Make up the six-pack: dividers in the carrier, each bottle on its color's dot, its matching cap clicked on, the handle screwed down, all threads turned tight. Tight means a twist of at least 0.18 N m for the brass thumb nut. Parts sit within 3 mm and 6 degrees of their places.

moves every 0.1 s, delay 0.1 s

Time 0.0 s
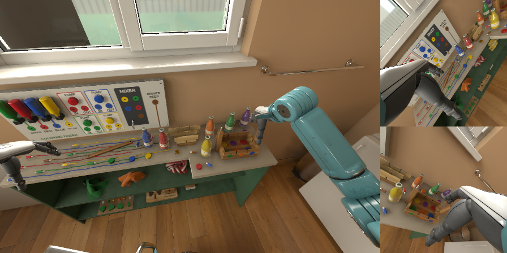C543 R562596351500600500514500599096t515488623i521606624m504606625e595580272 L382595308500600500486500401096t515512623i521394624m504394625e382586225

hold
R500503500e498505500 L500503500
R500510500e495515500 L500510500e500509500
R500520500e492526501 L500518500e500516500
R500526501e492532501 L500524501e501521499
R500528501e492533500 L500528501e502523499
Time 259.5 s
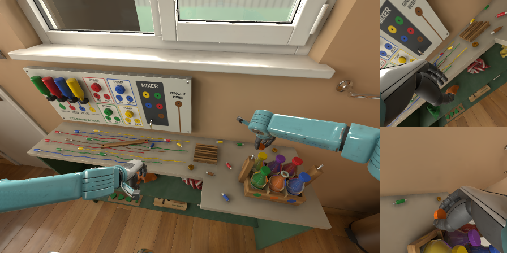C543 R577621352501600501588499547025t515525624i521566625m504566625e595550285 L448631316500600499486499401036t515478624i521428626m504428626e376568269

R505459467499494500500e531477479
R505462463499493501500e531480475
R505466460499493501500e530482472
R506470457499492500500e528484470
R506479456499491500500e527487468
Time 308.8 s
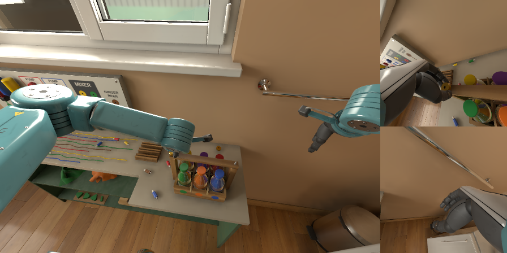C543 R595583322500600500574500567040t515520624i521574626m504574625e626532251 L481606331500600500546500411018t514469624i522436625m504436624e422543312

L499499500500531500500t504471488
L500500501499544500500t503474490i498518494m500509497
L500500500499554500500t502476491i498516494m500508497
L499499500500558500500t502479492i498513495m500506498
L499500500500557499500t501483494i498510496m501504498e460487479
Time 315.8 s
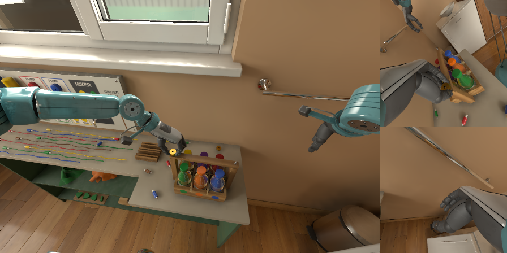C543 R595583322500600500574500567040t515520624i521574626m504574625e626532251 L480606331500600500400500507017t516468624i522437625m504436625e396536302

L500500501500552500500t500477491i498514495e535514518
L500500501500557500500t500478492i498513496m501508497
L500500501500559500500t500480493i499512496
L501500501500559501500t499481493m501507497e555503516
L501500500500558501500i500512496
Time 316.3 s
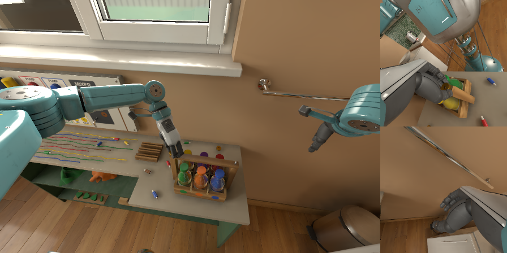C543 R595583322500600500574500567040t515520624i521574626m504574625e626532251 L480606331501600500446500584017t516468624i521437625m504436625e414543310

L501499500500549501500t499482494i500511496
L501499500500537501500e534497505
L501499499500522501500
Lt499481493
Lt499480493i499511496
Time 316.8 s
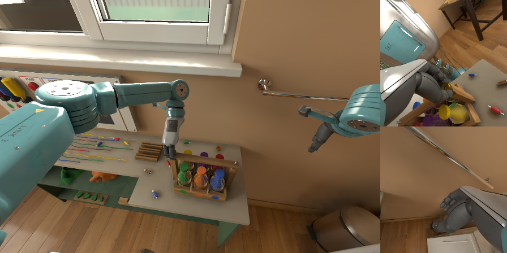C543 R595583322500600500574500567040t515520624i521574626m504574625e626532251 L480606332501600500508500600018t516469624i522437624m505436625e433542314

Lt499479492i499512496
Lt499478492i499513496m500508497
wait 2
L501499499500499501500t500485495i499508497m500505498
L501499499500496501500t500496499i500502499m500501499
L501500499500490501500t500501500i500499500m500499500
L500500499501482501500t500501500i500499500m500499500
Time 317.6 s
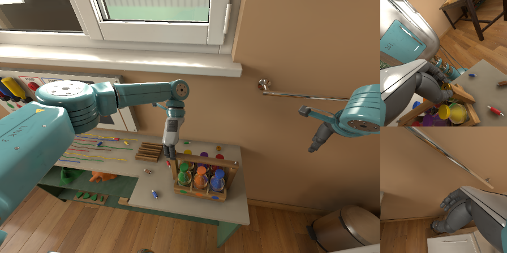C543 R595583322500600500574500567040t515520624i521574626m504574625e626532251 L480606332500600500505500600019t516470624i522436625m504435625e433542314

L500500498501470500500t500502500i500498500m500498500
L500500498500460500500t500502500i500498500m500498500e465500495
L499500499499451500500t500503500i500497500m500497500
L499500499500446500500
L500501499500443500500i500499500e450495483
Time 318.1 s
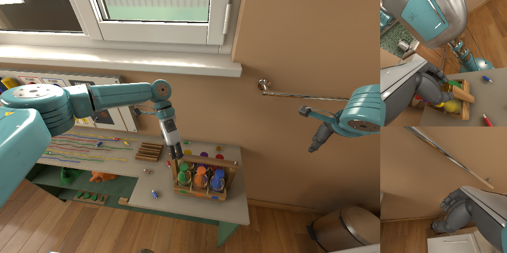C543 R595583322500600500574500567040t515520624i521574626m504574625e626532251 L480606331500600500443499582027t516474624i522433625m504432625e419543312

L500500499500444499500t500501500
L500500499500448499500t500501500i499499500m500499500e462485482
L500500499500452500500e474476486
L501500499500457500500t500501500
L501499500500464499500i500499500
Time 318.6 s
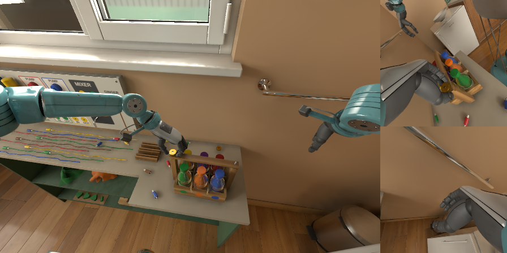C543 R595583322500600500574500567040t515520624i521574626m504574625e626532251 L480606331499600500400499503029t516475624i521431625m504430625e398536303

L501499499500468499500
L501500499500470499500e494498496
L502500499500467499500e490520495
L501501500500462500500e492537496
L500499502500457500500e501536500
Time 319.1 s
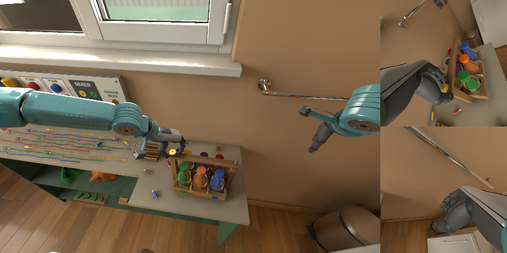C543 R595583322500600500574500567040t515520624i521574626m504574625e626532251 L481606330499600500415499447030t516475624i521431625m504430625e394533301

L500499503500451500500
L501499503501446499500
L502500502501443500500
L501500501501444500500t500498500i500501500m500502500e547514521
L501500501501449501500t500496500i500503500m500504500
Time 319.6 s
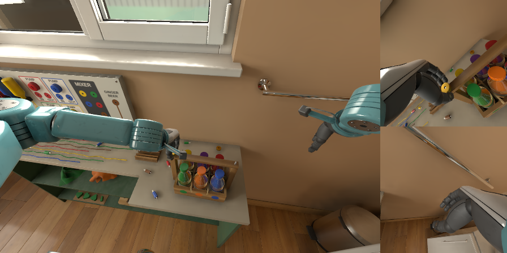C543 R595583322500600500574500567040t515520624i521574626m504574625e626532251 L481606331500600499490499401030t516475624i521431625m504430625e403547305

L500500501500456501500m500504500
L500500500500468501500t499496500i500503500m500505500e530504508
L500501500500480501500t499501500i500503500
L500500500500493501500t500502500i500503500
L500501500500504500500t501494498
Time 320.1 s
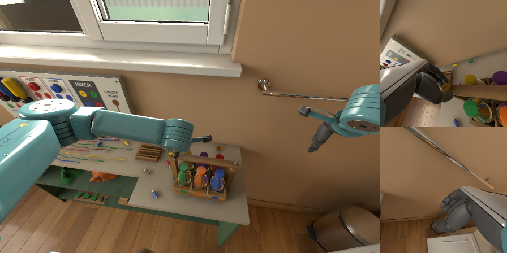C543 R595583322500600500574500567040t515520624i521574626m504574625e626532251 L481606332500600500547500412023t515473624i521435625m504436625e420551311

L500500500500516500500t502480495i499510497m500506498
L500500499500527500500t503474492i499514495m500508497
L500500499500540500500t503472490i499517494m501509496e465485491
L500500500499551500500m501509496
L500500500499557500500t502475490
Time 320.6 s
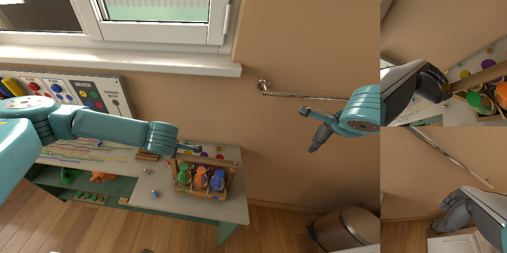C543 R595583322500600500574500567040t515520624i521574626m504574625e626532251 L481606331500600500504500400018t516469624i521436625m504437625e412548309

L500500499500558500500t502474489e457485479
L499500499500554499500t502473489
L500500499499549499500t502476490i499516494
L500500499499544499500t501477492i499515495m500508497
L500500499500540500500t501479492i500514495e499482500
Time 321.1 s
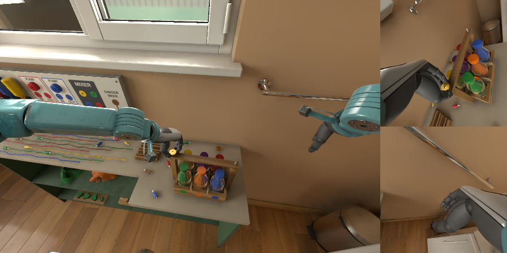C543 R595583322500600500574500567040t515520624i521574626m504574625e626532251 L481606331499600499421499438018t515469624i520436625m504437625e394540300

L500500500501537500500t501479493m501507497
L500500500500536500500t501481494i500513496
L500500500500537500500i499512496e509507506
L500500500500538500500m500506498
L500500500500541500500
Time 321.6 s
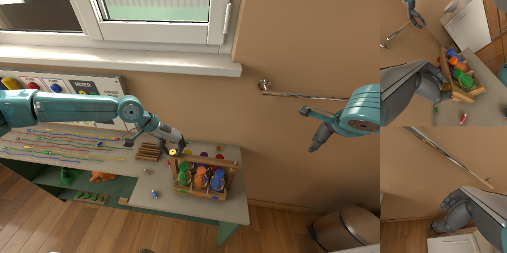C543 R595583322500600500574500567040t515520624i521574626m504574625e626532251 L480606331499600500400499500019t515470624i521436625m504437625e395537302

L500500500500548500500e529514516
L500500500500555500500t501479493i499513496
L500500500500558500500
L500500500500558500500e553504518
L500500500500558500500
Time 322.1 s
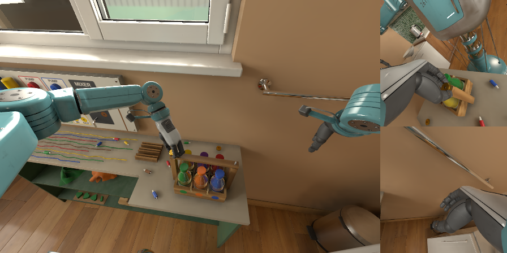C543 R595583322500600500574500567040t515520624i521574626m504574625e626532251 L480606331500600500438500578019t515470624i521436625m504437625e411543309

L501500500500555501500
L501500500500543501500t501480493i500512496e539497506
L500499500501529501500
L500499500501515501500
Lt500481494
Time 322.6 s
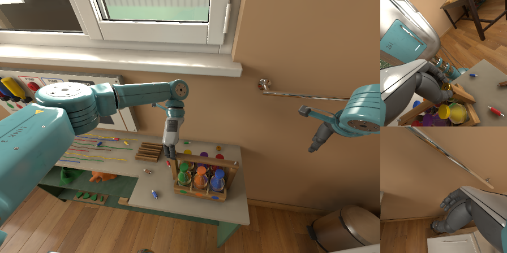C543 R595583322500600500574500567040t515520624i521574626m504574625e626532251 L480606332500600499508501600018t516470624i521436625m504437625e432543314

L500500499
hold
hold
L500500499501498500500t500488497i500507498m500503499
L500500499501495500500t500497500i500502500m500501500
L500500499501489500500t500501500i500499500m500499500
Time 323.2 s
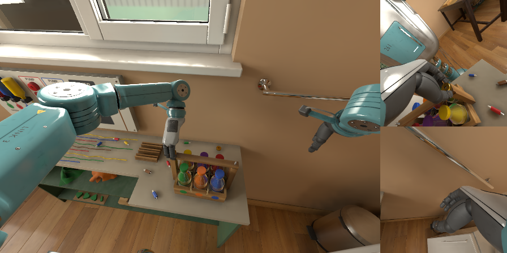C543 R595583322500600500574500567040t515520624i521574626m504574625e626532251 L480606332500600500508500600019t515471624i521436625m504437625e433543314

L500500499500482500500i500498500m500498500
L499501499500470500500t500501500i500497500m500498500e476500498
L499501500500459501500t500501499i500497500m500497500
L499500500501451500500t500502499i500497500m500496500
L499500499501446500500i500499500m500496500e449498486
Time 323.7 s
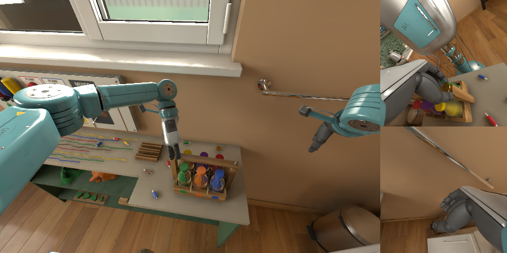C543 R595583322500600500574500567040t515520624i521574626m504574625e626532251 L480606331499600500459500591025t515474624i521433625m504434625e423543313

L500500499500443500500t500502500i500499500m500497500
L500500499500444499500i500499500e453491480
L501500500500448499500
L501500500501451499500e472478485
L501500500501457499500i500499500
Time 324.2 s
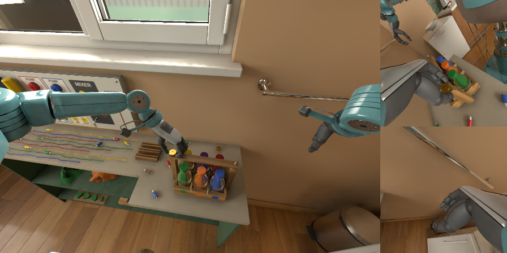C543 R595583322500600500574500567040t515520624i521574626m504574625e626532251 L481606331499600500402499519031t515476624i522431625m504431625e400540305

L500499500500463499500
L500499499499467499500
L501500498499468500500e494502496
L502500499500465500500e491523495
L501500501500460500500e494535496
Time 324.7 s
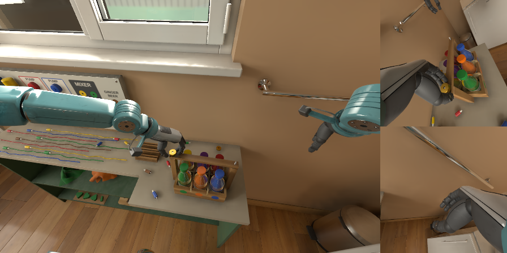C543 R595583322500600500574500567040t515520624i521574626m504574625e626532251 L481606330499600499410499457031t515476624i522430625m504431625e394532301

L500499503501456499500
L501499503501450500500
L502500502501445500500
L502500502501443500500e542516521
L501500501501444500500t500497500i500503500m500504500e547507522
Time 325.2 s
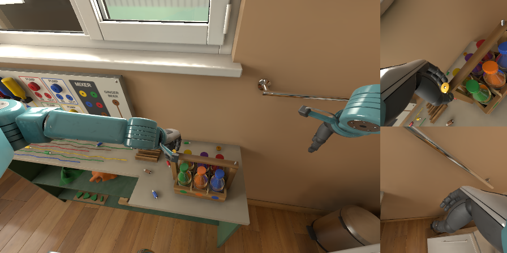C543 R595583322500600500574500567040t515520624i521574626m504574625e626532251 L481606331500600499474499403031t515476624i522430625m504431625e400546303

L500500501500450500500t500496500i500504500m500505500
L500500501500459501500m500505500e538507512
L500500500500470501500t500497500i500504500m500504500e529501508
L500500500500482501500t500497500i500504500m501500500e519493506
L500500499500495501500t500497500
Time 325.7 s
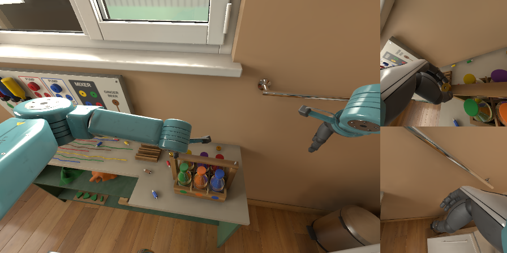C543 R595583322500600500574500567040t515520624i521574626m504574625e626532251 L481606332500600500545500411022t515472624i522435625m504435626e419550311

L500500499500507500500t501492498i499505498m500505498
L500501500500519500500t502479493i499514495m500511496
L500500500500530500500t503477491i499516494
L500500499500543500500t502478492m501510496
L500500499500552500500t501479493i499513496
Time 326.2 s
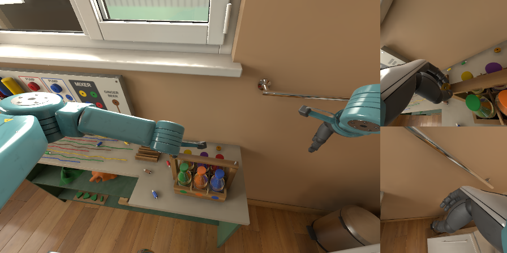C543 R595583322500600500574500567040t515520624i521574626m504574625e626532251 L481606331500600500518500402017t517469623i522438624m504436625e415547310

L499500499500557500500i499514495
L499500499499557500500t500477491m500510496
L499500499499553500500i499515495e473483484
L499500499499548500500
L499500499500543499500t500479492i499513495
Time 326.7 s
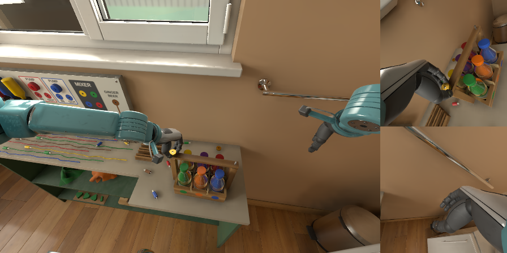C543 R595583322500600500574500567040t515520624i521574626m504574625e626532251 L481606331499600500429499429017t517468623i522438625m503436625e395540301

L499500500500538499500t499481494i499513496m501510497
L499500500500535500500t499482494i499512496m501509497
L499500500500534501500t499484494i499511496e507498505
L499500501500536500500t499486495i499509497m501508497
L499500501500537500500t498487496i499508497m501507497
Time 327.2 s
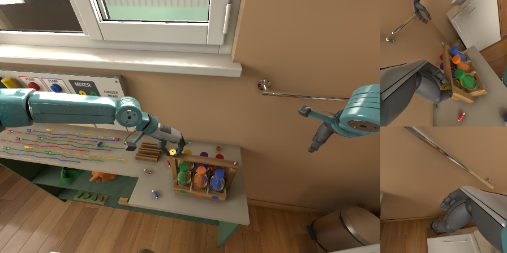C543 R595583322500600500574500567040t515520624i521574626m504574625e626532251 L480606331499600500401499487017t516469624i522437625m503436625e395535301

L499500500500540500500t498486496i499509497e520514512
L499500500500548500500
L500500501500555500500t498484495i499510497m501508497
L500500501500558500500t499483494i499511496e548508520
L500500501500558501500
